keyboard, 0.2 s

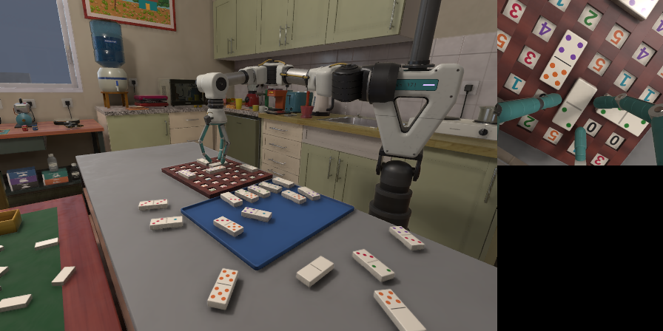R -123 287 979, 0 100 0, -71 0 71, 46, tips 0 -34 200, 22 14 199, -24 14 199. Base. Camera 330, 1 30 95, 100 -2 0

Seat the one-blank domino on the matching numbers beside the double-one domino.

> d14 r14 s11 q7 z3 thumb 0 4 0
